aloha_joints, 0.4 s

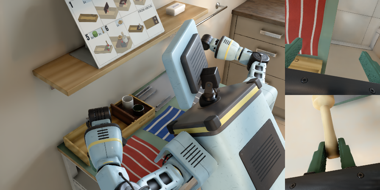R joints 128 74 -82 89 74 -49 21, 677 -514 127, 79 0 -61, 1 100 0, 23. L joints 60 116 3 126 126 -97 33, 328 407 194, 0 0 -100, 0 100 0, 110. Torso joints 244. Base. Camera -299 819 1052, 57 -56 -61, -72 -69 -4
[1.052, 2.017, 0.048, 2.192, 2.191, -1.697, 0.578, 1.00, 2.234, 1.295, -1.438, 1.560, 1.287, -0.848, 0.367, 0.21, 0.244, 0.000, 0.000, 0.000]

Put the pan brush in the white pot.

[1.053, 2.016, 0.047, 2.192, 2.191, -1.698, 0.578, 1.00, 2.245, 1.293, -1.428, 1.560, 1.293, -0.869, 0.362, 0.12, 0.244, 0.000, 0.000, 0.000]
